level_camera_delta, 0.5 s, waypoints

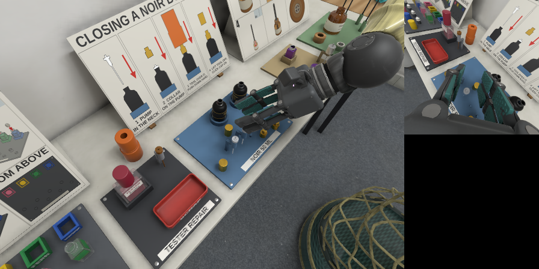R 95 395 316, -75 66 5, 7 0 100, 39. Base. Camera 524, -1 83 56, 100 2 0

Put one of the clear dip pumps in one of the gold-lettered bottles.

R499519501500500501491
